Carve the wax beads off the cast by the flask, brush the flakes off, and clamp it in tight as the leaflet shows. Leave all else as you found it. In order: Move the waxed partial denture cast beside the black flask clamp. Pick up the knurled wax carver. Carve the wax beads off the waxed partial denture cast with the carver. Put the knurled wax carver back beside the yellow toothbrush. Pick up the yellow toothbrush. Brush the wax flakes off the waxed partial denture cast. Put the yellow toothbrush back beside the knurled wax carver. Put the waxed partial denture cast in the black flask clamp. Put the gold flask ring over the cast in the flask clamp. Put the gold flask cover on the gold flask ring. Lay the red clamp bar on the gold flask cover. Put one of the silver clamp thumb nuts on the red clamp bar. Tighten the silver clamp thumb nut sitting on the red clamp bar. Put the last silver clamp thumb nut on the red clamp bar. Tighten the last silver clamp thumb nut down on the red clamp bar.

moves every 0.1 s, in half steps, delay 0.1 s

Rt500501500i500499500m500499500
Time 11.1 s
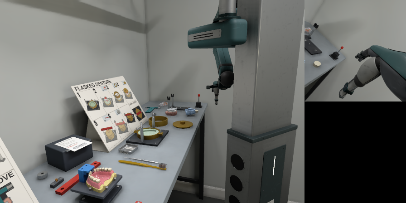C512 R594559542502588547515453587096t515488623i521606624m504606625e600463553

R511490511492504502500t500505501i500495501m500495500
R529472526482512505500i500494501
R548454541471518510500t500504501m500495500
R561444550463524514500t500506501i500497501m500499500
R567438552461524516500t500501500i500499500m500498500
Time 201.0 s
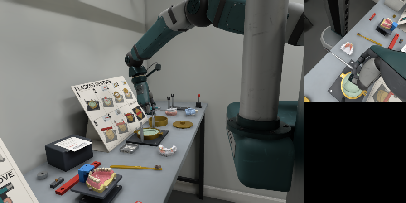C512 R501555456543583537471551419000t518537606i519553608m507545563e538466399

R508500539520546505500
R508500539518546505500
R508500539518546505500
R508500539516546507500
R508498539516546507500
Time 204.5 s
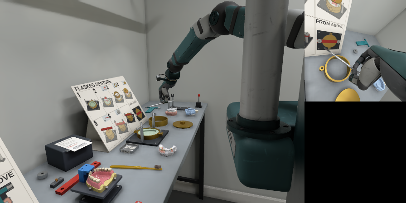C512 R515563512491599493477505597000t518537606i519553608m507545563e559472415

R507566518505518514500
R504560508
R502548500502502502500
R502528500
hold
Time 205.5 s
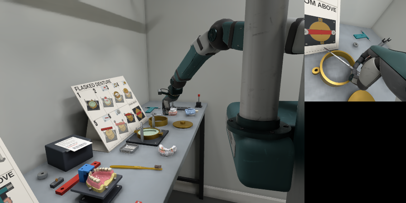C512 R516579515484599496485501599000t518537606i519553608m507545563e559483418

R500518498
R500510500
hold
hold
hold
Rt500504498i501495497
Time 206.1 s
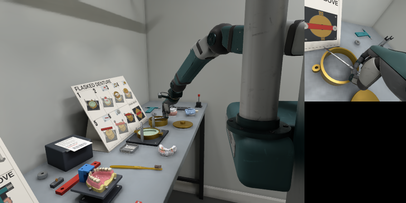C512 R516582515484599496485501599000t518537606i519553608m507545563e559485418

Rt500501500i500499500
Rt500498500i500502500
Rt500496500i499505500
Rt500492501i499510499m500499503
Rt500496500m500499506
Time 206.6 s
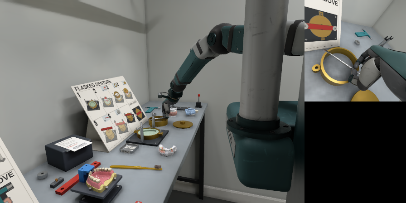C512 R516582515484599496485501599004t517533607i518558608m507544563e559485418

Ri499504500m500500506
Ri500501500m500500506
Rm500500505
Rm499500504
hold
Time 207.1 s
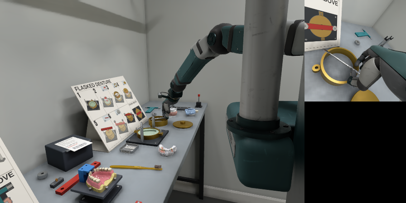C512 R516582515484599496485501599007t518531606i518563608m506544573e559485418

hold
R500492498m500500501
R500480498
R500464500
R502456500
R502452500
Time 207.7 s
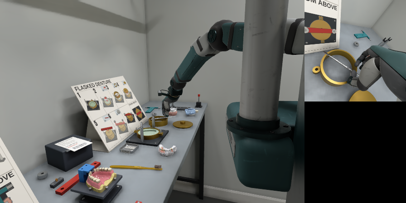C512 R516577515484599496485501599007t518531606i518563608m506544574e559480417

R500458500
R500474500
R500490500
hold
hold
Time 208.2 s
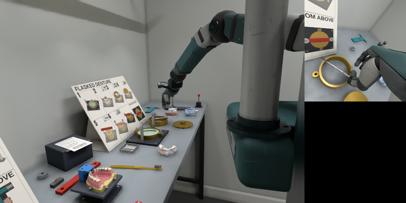C512 R516569515484599496485501599007t518531606i518563608m506544574e560476416

Rt500499501i499501502m500500501
Rt501493508i499509511m500501511
Rt501478517i498524517m499510532
Rt500465516i502535513m498539546
Rt498468508i503530504m498559536
Rt497480500i503513500m499550517
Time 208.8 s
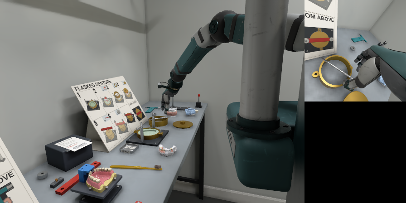C512 R516569515484599496485501599077t518497625i518600625m504579623e560476416

Rt498490498i503506499m500524502
Rm500509499
hold
R492500498t499512501i500488501m500488500
R476502497500498502500t499515501m500488500
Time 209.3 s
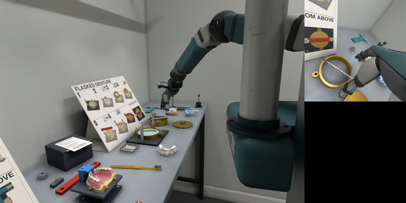C512 R515569515484599496485501599096t515491624i521601626m504602625e559476416

R462502494t500514501i500489500m500488500
R458504494502498504500t500512500i500491499m500488500
R460502496502498504500t500512500i500490500m500488500
R464502494t500512500i500489500m500488500
R474502495500498502500t500511500i500488500m500488500
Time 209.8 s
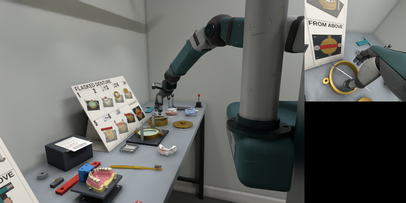C512 R505570513482598496483501599054t515513625i521582626m504581625e555480415

Rt500510500i500489500m500488500
R498500500t500509500i500488500m500488500
Rt500509500i500494500m500495500
Rt500503500i500494500m500495500
Rt500504500
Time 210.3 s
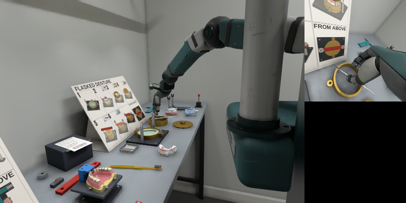C512 R503570513481598496482500598026t515526625i521567626m504567625e555480415

Rt500503499i500496499
Rt501513496i500491497m500495498
Rt500504499i500497499m500498499
Rt501508498i500495499m500497499
Rt501511497i500493498m500496499
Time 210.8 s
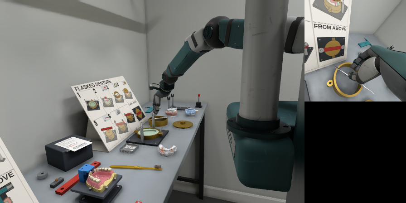C512 R504570513481598496482500598012t516534623i521560624m504562624e555480415

Rt500495502i500504501m500502501
R500506500t499488503i500510502m500507501
R502518498500502502500
R502526498500504504500
R502528498
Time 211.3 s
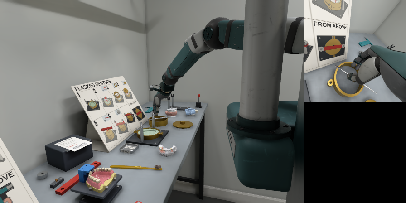C512 R504574513480598497484500599025t515527624i521566625m504567625e554482416

R500526500500502502500
R500520500
R500518500
R500518500
R500514500
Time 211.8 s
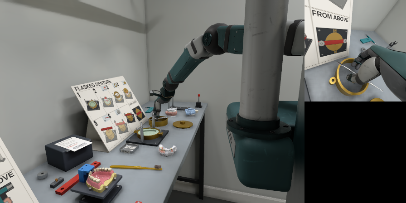C512 R504579513479598497485500599026t515527625i521567625m504568625e554486416

hold
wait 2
Rt500506500i500496500m500496500
hold
Rt500506500i500495500m500496500
Rt500505500i500495500m500496500
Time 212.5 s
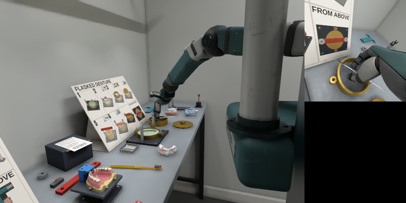C512 R504580513479598497485500599017t515532625i521563625m504564625e554487416

Rt500505500i500495500m500496500
Rt500505500i500495500m500496500
Rt500505500i500495500m500496500
Rt500505500i500495500m500496500
Rt500502500i500498500m500495500
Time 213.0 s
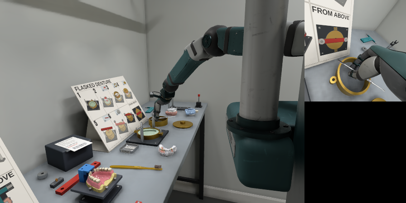C512 R504580513479598497485500599004t515538625i521556626m504558625e554487416

Rt500500499i500500499m500495500
Rm500495500
Rt500504499i500498500m500501500
Rt500508498i500495499m500501499
Rt501510498i500494499m500500499
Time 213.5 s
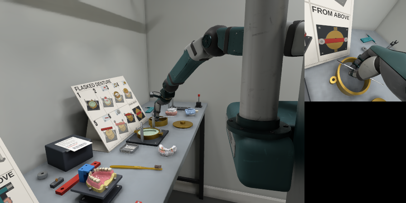C512 R504580513479598497485500599000t515541624i521555625m504553625e554487416

Ri500495498
hold
hold
hold
Rt501508497i499493498m500498499
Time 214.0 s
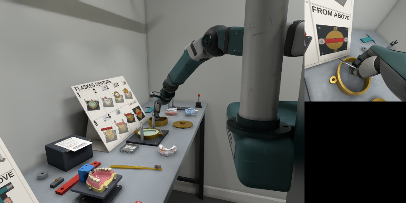C512 R504580513479598497485500599000t515544624i521554625m504553624e554487416

Rt502515493i499488495m501496498
Rt503522489i499483493m501494497
hold
Rm500494497
Ri494493496
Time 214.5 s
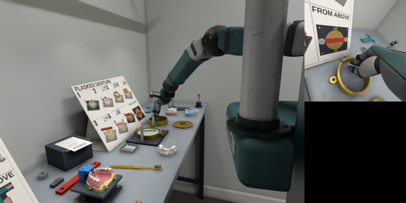C512 R504580513479598497485500599000t515552621i525546623m505552624e554487416

hold
R502494500i496492496
R502488500t505514493i498489495
R500480500
R500474500
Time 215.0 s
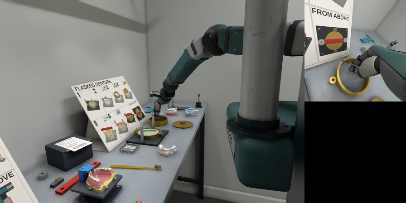C512 R504579513479598497485500599000t512552620i520548623m503553624e554485416

R500470500t508515493
R500472500
R500484500
R500494500t508512494i501491496m501493497
Rt506508497i501494497m501495498
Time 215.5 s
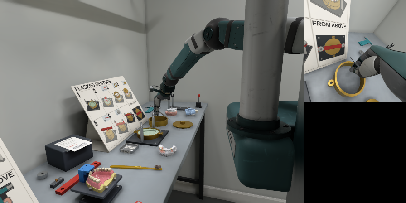C512 R504573513479598497485500599000t511552620i519548623m503554625e555481415

hold
Rt505509496i500493496
R496506498m502494498
R492512498t505510495
R490516497500498500500m501494497
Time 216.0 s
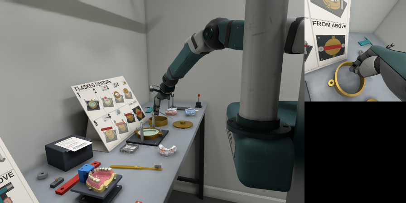C512 R503574513479598497485500599000t513552620i521548623m504554625e554482416

R490514497i499492497
R490514497t504511495i499492496m501493497
R490516497500498500500
R490516497t504512494i498491496
R490516499
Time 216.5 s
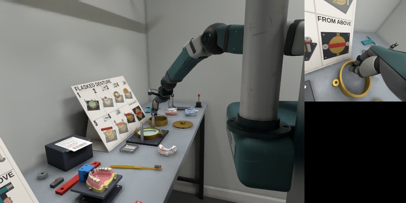C512 R500578512480598496483500599000t514553620i522547623m504554625e553486416

R492516502
R494516502t504513493i498490495
Rm500492496
hold
R500498500
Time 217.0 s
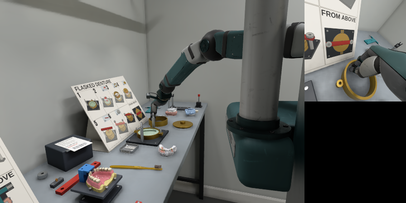C512 R499581512479598496483500599000t511552620i519547623m503554625e552490416

Rt506514493
Rt507515492i501490494
R498504498500498500500
R498506496i499491495
R496508496t503513494i496495498
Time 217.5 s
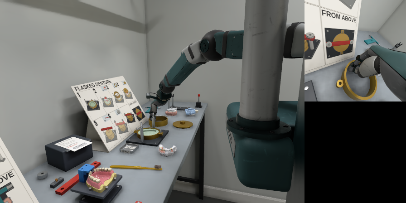C512 R498582512480598496482500598000t515555619i524544621m503552624e552491416

R496506496t503511495
R498504498i496493497
Ri498490495
hold
hold
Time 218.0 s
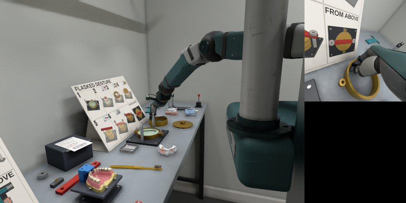C512 R498583512479598496482500598000t513557619i521546623m503552624e552491416

Rt504506496i499493496m501495497
Rt503494501i500502499m501501499
Rt502480505i501511502m501507501
Rt502475506i501515503m501509501
Ri501514504
Rm500507502
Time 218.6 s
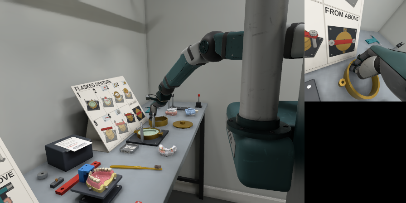C512 R498583512479598496482500598000t514555616i521547621m503555623e552491416

hold
Rt500477508i502514506
Rt500477507i502515506m500507503
Ri503515506
Rt499476506
Ri503516506
Rt498477506
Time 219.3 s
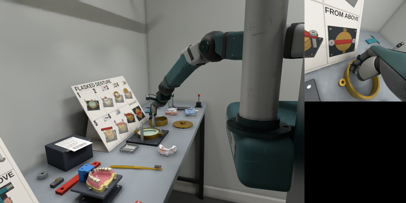C512 R498583512479598496482500598000t514552616i522547622m503555623e552491416

Rt500486503m501503501
Rt501496501i500504499
Rt501500501i499502498
Rt501501502i498501498
Ri498501498
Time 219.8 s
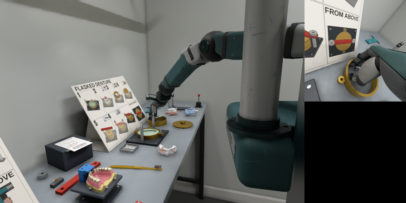C512 R498583512479598496482500598016t513531622i523562626m504561625e552491416

Rt501501501i497500499
R502500502i499499500
R506500506502498498500t501500500i500499501
R509500511502494494500t501500501
R509498513503488490500
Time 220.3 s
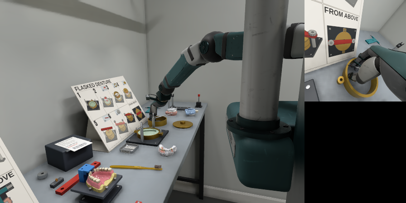C512 R498583513480598497481500598015t514532624i521562625m504561625e552492416

R511496513505482484500
R511492515507476480500
R511488513505474480500t501495500i500506500m500506500
R509482511505478484500
R508474508505484488500i500504500
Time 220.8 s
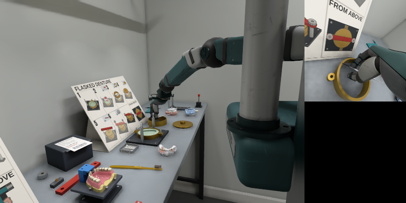C512 R502581516496600499463500593020t515529625i521565625m504563625e553496417

R508468504503488490500m500503501
R506464504502490492500t500499500m500501500
R506466502504490494500
R506476502502494496500
R504486502500498498500
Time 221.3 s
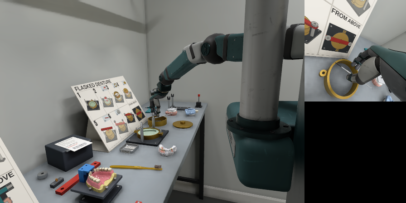C512 R504573518504600503453500588026t515527625i521567625m504567625e554491417

hold
hold
hold
R498500496 B501500500
R497500490 B504500500
R497500486500498500500 B508500500
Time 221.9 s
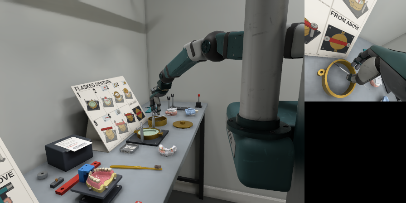C512 R504572517504600502453500588026t515527625i521567625m504567625e554490417

R495500482 B510500500
R495500482 B510500500
R495498482 B509500500
R497500488 B506500500
R500500496500500500500
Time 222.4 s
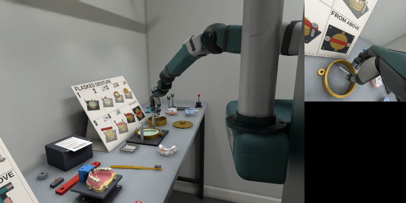C512 R504572518504600502452500588026t515527625i521567625m504567625e554484420

R500500498
hold
hold
hold
B503500500
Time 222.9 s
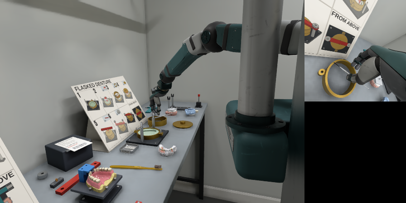C512 R504572518504600502452500588026t515527625i521567625m504567625e554483420

B513500500
B528500500
B543500500
B552500500
B555500500
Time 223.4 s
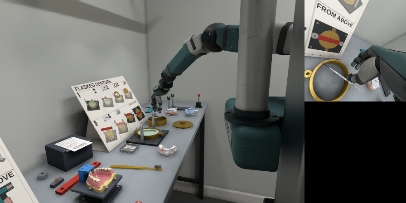C512 R508572531504600502452500588026t515527625i521567625m504567625e559483436

B550500500
B540500500
B525500500
hold
hold
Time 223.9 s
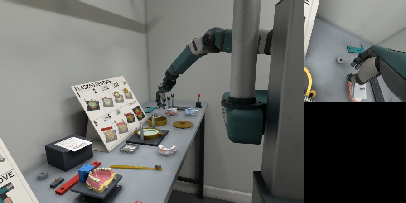C512 R514572551504600502452500588026t515527625i521567625m504568625e564483453

hold
hold
hold
hold
hold
